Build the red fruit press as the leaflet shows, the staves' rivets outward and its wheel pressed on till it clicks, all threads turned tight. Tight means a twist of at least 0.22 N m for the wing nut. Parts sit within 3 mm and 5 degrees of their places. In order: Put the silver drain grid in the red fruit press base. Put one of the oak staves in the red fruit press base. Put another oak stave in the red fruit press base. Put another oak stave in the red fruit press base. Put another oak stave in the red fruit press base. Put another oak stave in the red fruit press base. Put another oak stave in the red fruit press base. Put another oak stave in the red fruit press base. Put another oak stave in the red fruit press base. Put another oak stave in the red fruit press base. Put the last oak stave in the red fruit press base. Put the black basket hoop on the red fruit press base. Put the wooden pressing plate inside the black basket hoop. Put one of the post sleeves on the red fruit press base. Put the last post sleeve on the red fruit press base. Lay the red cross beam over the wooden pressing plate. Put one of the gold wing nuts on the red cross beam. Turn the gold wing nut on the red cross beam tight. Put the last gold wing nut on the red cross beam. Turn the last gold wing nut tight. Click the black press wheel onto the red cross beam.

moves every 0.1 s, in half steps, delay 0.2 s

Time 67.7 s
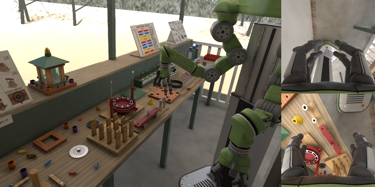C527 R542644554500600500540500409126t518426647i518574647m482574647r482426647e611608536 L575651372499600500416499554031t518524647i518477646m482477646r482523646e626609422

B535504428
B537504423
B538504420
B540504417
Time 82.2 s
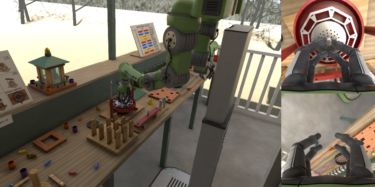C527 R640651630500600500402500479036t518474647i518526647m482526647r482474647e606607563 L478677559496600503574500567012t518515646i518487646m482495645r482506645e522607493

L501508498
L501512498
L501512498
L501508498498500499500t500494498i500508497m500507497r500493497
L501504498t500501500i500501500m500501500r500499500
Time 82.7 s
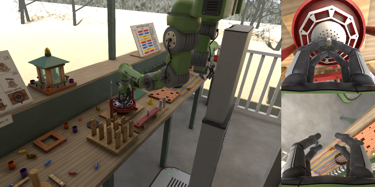C527 R640651630500600500402500479036t518474647i518526647m482526647r482474647e606607563 L478679559497600503574501567012t518515646i518487646m482495645r482506645e522608493

Li500499500m500499500r500501500
Lt500502500i500499500m500499500r500501500
Lt500502500i500498500m500498500r500502500
Lt500503500i500498500m500497500r500503500
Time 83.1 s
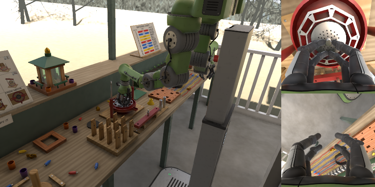C527 R640651630500600500402500479036t518474647i518526647m482526647r482474647e606607563 L478680560497600502574501567016t518517646i518485647m482493645r482507645e522607494

Lt500505500i500494500m500487501r500513501
Lt500503500i500493500m500484501r500516501
Lt500501500i500493500m500483501r500516501
Li500498500m500487501r500513501
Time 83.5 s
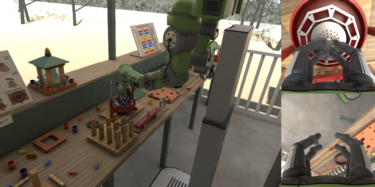C527 R640651630500600500402500479036t518474647i518526647m482526647r482474647e606607563 L478680560497600502574501567024t518521646i518481647m482487645r482513645e522607494

L502494496i500501500m500490501r500511501
L503478495
L503450495m500494501r500507502
L502420496m500500501r500502501
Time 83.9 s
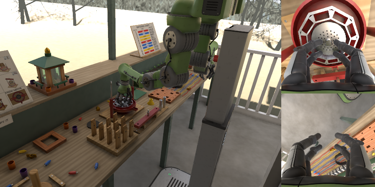C527 R640651630500600500402500479036t518474647i518526647m482526647r482474647e606607563 L478679560497600502574501567027t518521646i518478647m482475646r482524645e521607494

L501398498m500506500r500495500
L498386499m500507500r500493500
L497380496r500494500
L493380492500496500500m500503500
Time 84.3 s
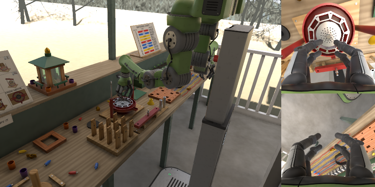C527 R640651630500600500402500479036t518474647i518526647m482526647r482474647e606607563 L478659559497600503574501567026t518521646i518479646m482476647r482525647e522602493

L485384481498490499500r500498500
L473386465498484499500
L460402447498476499500
L446420431498468499500
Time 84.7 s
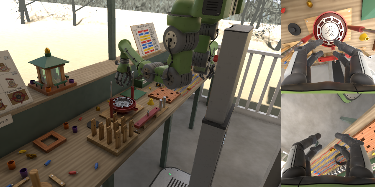C527 R640651630500600500402500479036t518474647i518526647m482526647r482474647e606607563 L476638557496600503571501570026t518521646i518479646m482479647r482521647e521594493

L435440418498462499500t500496500i500504500m500504500r500496500
L431460409498458499500t500497499i500505498m500506498r500494498
L428474405496454498500t500499500i500502500m500502500r500498500
L427478403496454498500t500499500i500501500m500502500r500498500
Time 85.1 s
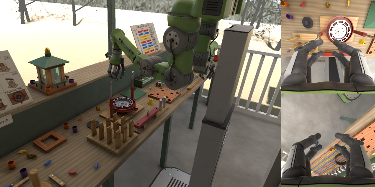C527 R640651630500600500402500479036t518474647i518526647m482526647r482474647e606607563 L463622540496600502549500587021t518519646i518482646m482482646r482518646e516584487

L431482400498454499500t500495499i500507498m500507498r500493498
L437490397500452500500t500501500i500500501m500501500r500499500
L443498393500452500500t500497499i500506498m500506498r500494498
L452506389498452499500t500501501i500497501m500497501r500504501
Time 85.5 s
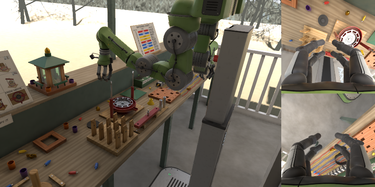C527 R640651630500600500402500479036t518474647i518526647m482526647r482474647e606607563 L450619523498600500522500598014t518516646i518485645m482486645r482514645e512582482

L462516387498452499500i500498501
L472524386498452499500
L482532384498452499500m500498501
L492538387500454500500
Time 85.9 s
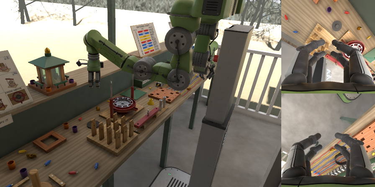C527 R640651630500600500402500479036t518474647i518526647m482526647r482474647e606607564 L440621500499600500487500599017t518517646i518484646m482485646r482516646e509583474

L500544389500456500500
L508548391498458499500
L512552391498460499500
L515554395498460499500
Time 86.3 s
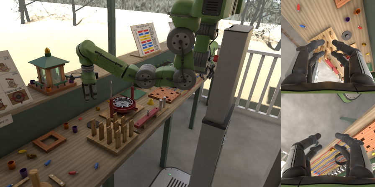C527 R640651630500600500402500479036t518474647i518526647m482526647r482474647e606607564 L439631473499600500451500587018t518517646i518483647m482483647r482517646e512592464

L515554395498460499500
L515554395500460500500e519526472
L516550402500462500500e516524474
Re500492500 L515544413500468500500
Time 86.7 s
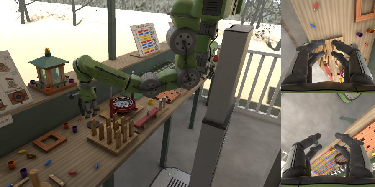C527 R640651630500600500402500479036t518474647i518526647m482526647r482474647e606607564 L442642451500600500428500570018t518517646i518483647m482483647r482517646e516599458

L511534431498474499500
L507522452497482501500
L503514472497490501500
L501506489
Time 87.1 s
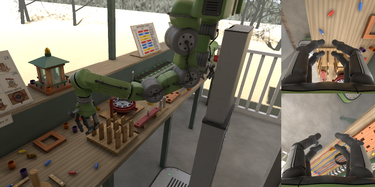C527 R640651630500600500402500479036t518474647i518526647m482526647r482474647e606606563 L444649438501600500416501555018t518517646i518483647m482483647r482517646e517602454

hold
hold
L503498499
B499497500
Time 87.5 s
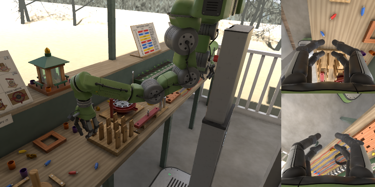C527 R640651630500600500402500479036t518474647i518526647m482526647r482474647e606606563 L444651435500600500415501553018t518517646i518483647m482483647r482517646e517603453

B497490499
B494479499
B491468498
B489457498
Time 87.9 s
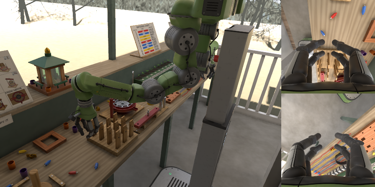C527 R642650631500600500402501480036t518474647i518526647m482526647r482474647e607606564 L445651436501600500415501553018t518517646i518483647m482483647r482517646e518603455

B486449497
B485444496
B484441496
B484440496
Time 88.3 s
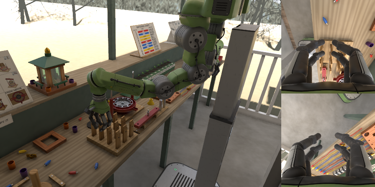C527 R660651646500600500402500480036t518474647i518526647m482526647r482474647e625606580 L462650454500600499416501554018t518517646i518483647m482483647r482517646e536603471

B483442497
B485445497
B487451497
B489459497
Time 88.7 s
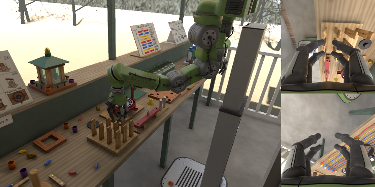C527 R678651661500600500402500481036t518474647i518526647m482526647r482474647e640606593 L479651470500600499416501554018t518517646i518483647m482483647r482517646e549603485

B491468498
B494479499
B497491500
hold
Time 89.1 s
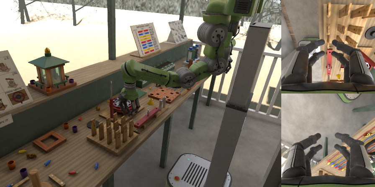C527 R693651673500600500402500482036t518474647i518526647m482526647r482474647e656606606 L492650483500600499417501555018t518517646i518483647m482483647r482517646e564603499

hold
hold
hold
hold
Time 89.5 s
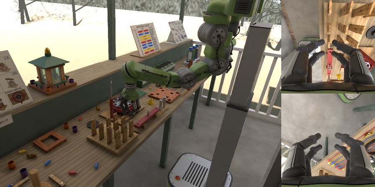C527 R692650672500600500402500482036t518474647i518526647m482526647r482474647e656606606 L491651482501600500416501555018t518517646i518483647m482483647r482517646e565603499

hold
hold
hold
hold
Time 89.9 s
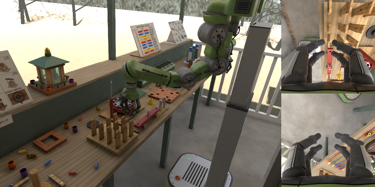C527 R693651672500600500402500482036t518474647i518526647m482526647r482474647e657606607 L492650483500600499416501555018t518517646i518483647m482483647r482517646e565603499

L496504498
L495510502502500501500
L496524503
L500538500
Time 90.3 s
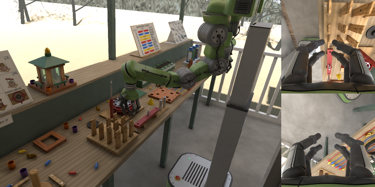C527 R692651672500600500402500482036t518474647i518526647m482526647r482474647e657606607 L491652483500600500416500555018t518517646i518483647m482483647r482517646e565604499

L501540498
L501534498
L501518498
L503506499
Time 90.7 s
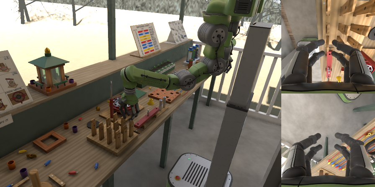C527 R692651672500600500402500482036t518474647i518526647m482526647r482474647e657606607 L491659483500600500416500555018t518517646i518483647m482483647r482517646e565606499

L503500499
hold
hold
hold
hold
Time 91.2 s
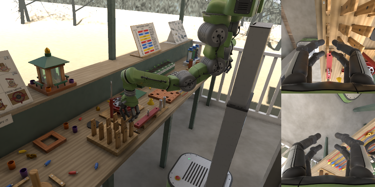C527 R692651672500600500402500482036t518474647i518526647m482526647r482474647e657606607 L491660483500600500416500555018t518517646i518483647m482483647r482517646e565607499

L502500501
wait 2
L501500498
hold
L501506498
L503520499
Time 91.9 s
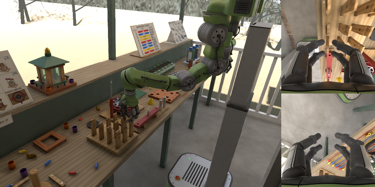C527 R692651672500600500402500482036t518474647i518526647m482526647r482474647e657606607 L491660483500600500416500555018t518517646i518483647m482483647r482517646e565607499

L503528499
L502528501
L500522500t500495500i500505500m500505500r500496500
hold
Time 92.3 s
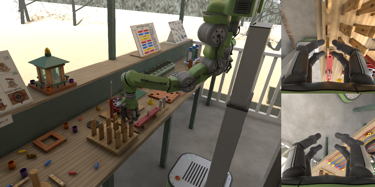C527 R692651672500600500402500482036t518474647i518526647m482526647r482474647e657606607 L491665483500600500416500555018t518517646i518483647m482483647r482517646e566609499

Lt500495500i500505500m500505500
Lt500495500i500505500m500505500r500496500
Lt500495500i500505500m500505500r500496500
Lt500495500i500505500m500506500r500496501
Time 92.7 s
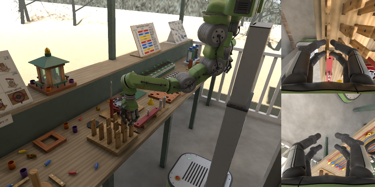C527 R692651672500600500402500482036t518474647i518526647m482526647r482474647e657606607 L491667484500600500416500555006t518511647i518489647m482489647r482513646e566610499

Lt500495500i500505500m500501500r500501500
Lt500499499i500504498m500505498r500496498
L503490499t500496497i500508496m500510495r500491496
L501474498t500499498i500504497m500506497r500495498
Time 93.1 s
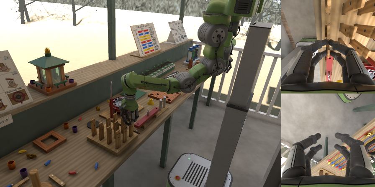C527 R693651672500600500402500482036t518474647i518526647m482526647r482474647e657606607 L491667484500600500416500555000t518506647i518493647m482491647r482512647e566610499

L500452500m500505498
L502432505500498500500
L501428523500490500500
L501442546500480500500
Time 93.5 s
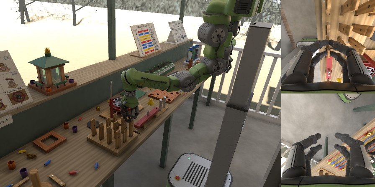C527 R692651672500600500402500482036t518474647i518526647m482526647r482474647e657606607 L491660484500600500416500555000t518507646i518494646m482492647r482512646e566608499

L500460572501468498500
L499476597501460498500
L498482610501454498500
L500484615500450500500
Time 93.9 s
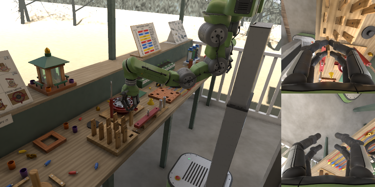C527 R693651672500600500402500482036t518474647i518526647m482526647r482474647e657606607 L491649495500600500408500539000t518507646i518494645m482492647r482512646e566604502

L499482617500450500500
L500484615501450498500
L498482614503450499500e477490535
L500482615502450501500e478484541
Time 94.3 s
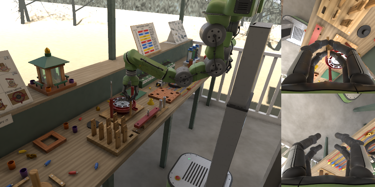C527 R692651672500600500402500482036t518474647i518526647m482526647r482474647e657606607 L491645523500600499400500500000t518507646i518494645m482492647r482512646e563605510

L500482615502450501500e477482544
L500484615502450501500e473482547
L498484610502452501500e473484547
L499484601502456501500e474484545
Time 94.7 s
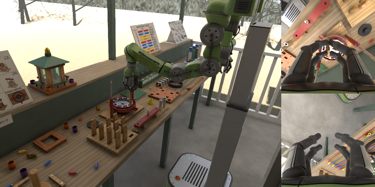C527 R692651672500600500402500482036t518474647i518526647m482526647r482474647e656606607 L490642545500600499405500469000t518507646i518494645m482492647r482512646e559602517

Re500500500 L501490584503464499500e476494541
Re500496500 L501498562504472500500e483502532
L501510537504482502500
L501520516502492501500
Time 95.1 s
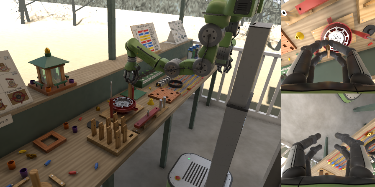C527 R693651673500600500402500482036t518474647i518526647m482526647r482474647e657606607 L490640567501600499419500441000t518507646i518494645m482492647r482512646e553599528

L501522503
L499512497
hold
hold
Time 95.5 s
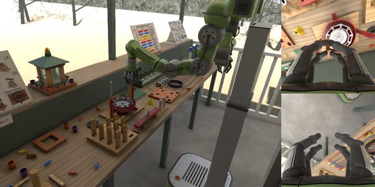C527 R693651672500600500402500482036t518474647i518526647m482526647r482474647e657606606 L490644569500600499422500438000t518507646i518494645m482492647r482512646e553601530

hold
hold
hold
hold
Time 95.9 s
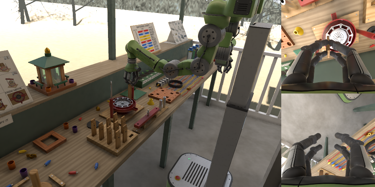C527 R693651672500600500402500482036t518474647i518526647m482526647r482474647e657606607 L490644569500600500422500438000t518507646i518494645m482492647r482512646e553602529

L502498496
hold
hold
hold
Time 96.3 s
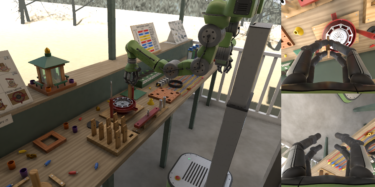C527 R693651672500600500402500482036t518474647i518526647m482526647r482474647e657606607 L490644569500600500422500438000t518507646i518494645m482492647r482512646e553602529

hold
hold
hold
L499506497502500501500
L499514497
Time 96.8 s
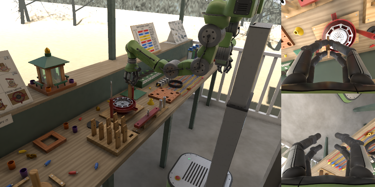C527 R693651672500600500402500482036t518474647i518526647m482526647r482474647e657606607 L490644569500600500422500438000t518507646i518494645m482492647r482512646e553602529

L501516498502500501500
L501514498
L502512496
L502512496
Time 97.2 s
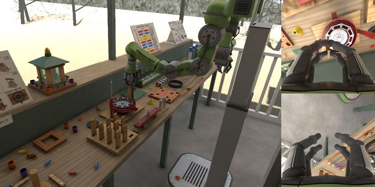C527 R693651672500600500402500482036t518474647i518526647m482526647r482474647e657606607 L490647569500600500422500438000t518507646i518494645m482492647r482512646e553604529

hold
hold
hold
hold
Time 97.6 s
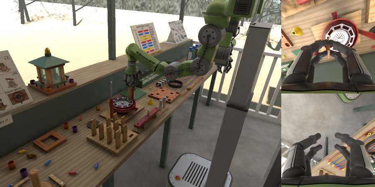C527 R693651672500600500402500482036t518474647i518526647m482526647r482474647e657606607 L490649569500600501422500438000t518507646i518494645m482492647r482512646e554605529

L501508498
L501516498
L501518498
L499514497
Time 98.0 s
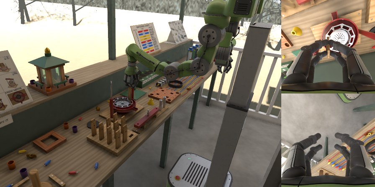C527 R693651672500600500402500482036t518474647i518526647m482526647r482474647e657606607 L490651569500600500422500438000t518507646i518494645m482492647r482512646e554605529

Lt500501500i500500499m500502499r500497499
L501502498t500505501i500494501m500496500r500501500
Lt500508501i500491501m500493500r500504500
Lm500493500
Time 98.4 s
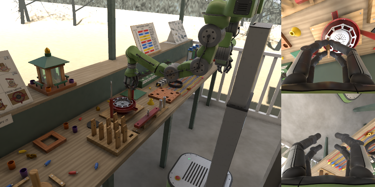C527 R692651672500600500402500482036t518474647i518526647m482526647r482474647e657606607 L490653569500600501422500438000t518508646i518493645m482491647r482512646e554606528

hold
L500496496m500498500
L500484496
L500468496
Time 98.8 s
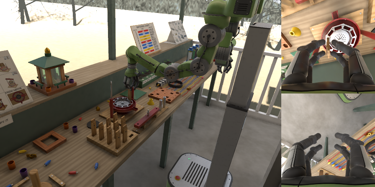C527 R693651672500600500402500482036t518474647i518526647m482526647r482474647e657606607 L490653569500600501422500438014t518515647i518485646m482484647r482515646e554606528

L500460491500504500500
L500462482500508500500t500501500i500498500m500499500r500501500
L496478464500516500500
L491496443500524500500t500501500r500501500
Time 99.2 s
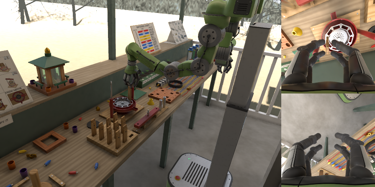C527 R693651672500600500402500482036t518474647i518526647m482526647r482474647e657606607 L490646567499600501420500440015t518516647i518485646m482484647r482516646e554603528

L488508419501536498500
L487512405500544500500
L485514395498548499500
L486514391498548499500
